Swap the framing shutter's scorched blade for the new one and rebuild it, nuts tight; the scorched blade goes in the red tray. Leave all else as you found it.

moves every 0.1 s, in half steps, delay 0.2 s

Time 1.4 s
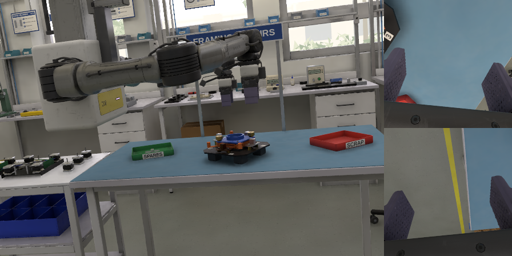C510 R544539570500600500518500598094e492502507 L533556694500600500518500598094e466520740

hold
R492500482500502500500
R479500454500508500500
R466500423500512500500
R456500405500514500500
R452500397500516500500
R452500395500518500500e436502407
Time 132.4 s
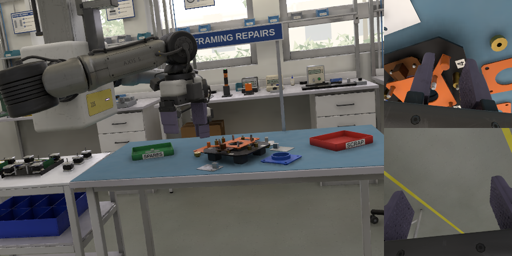C510 R493539482500600500562500578094e418505452 L502577633500600500469500595033e490524714

L512538504
L504532500
L500518500
L500508500
hold
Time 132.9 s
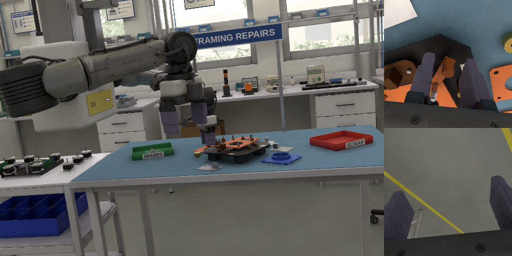C510 R493539482500600500562500578094e418505452 L507585634500600500469500595033e489527713

hold
L500500500500500500467
hold
hold
hold
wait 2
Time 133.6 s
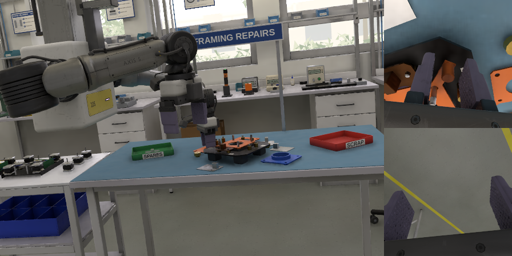C510 R493539482500600500562500578094e418505452 L507586634500600500469500595030e489528713

hold
hold
L500494500
L500486500
L500476500
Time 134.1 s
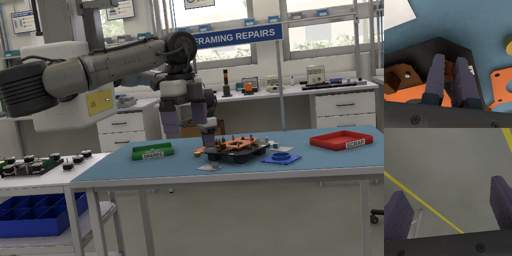C510 R493539482500600500562500578094e418505452 L507586634500600500469500595012e489528713

L500468500
L500462500
L502458500e506472500
L500468500e504478502
L500484500
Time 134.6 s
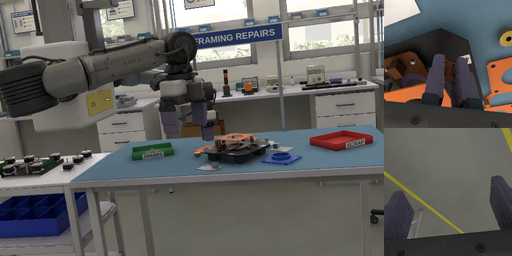C510 R493539482500600500562500578094e418505452 L507579634500600500469500595012e489525714

L500496500
hold
hold
L494486504500524500500
L488476508500550500500
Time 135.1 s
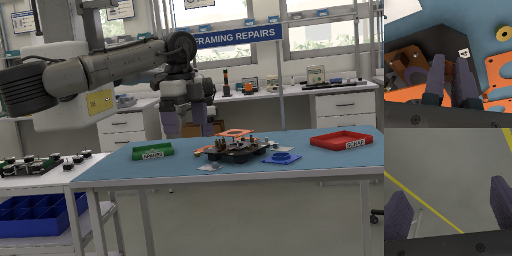C510 R493539482500600500562500578094e418505452 L507575634500600500469500595012e490522714

L482482512500578498500
L476500513500596500500
L472512515500604500500
L474516515500604500500e488494518
L474516515500604498500e490490514
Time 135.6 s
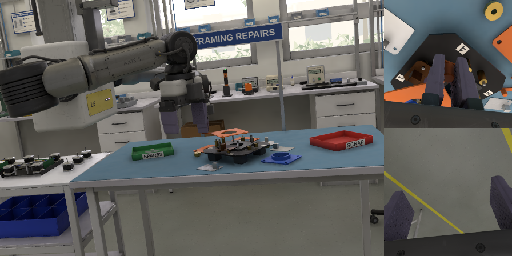C510 R493539482500600500562500578094e418505452 L502573636500600500529500596012e488520716

L476516515500604498500
L474516515500604500500
L474520515500604500500
L476526515500602500500
L476536515500600500500e490502510
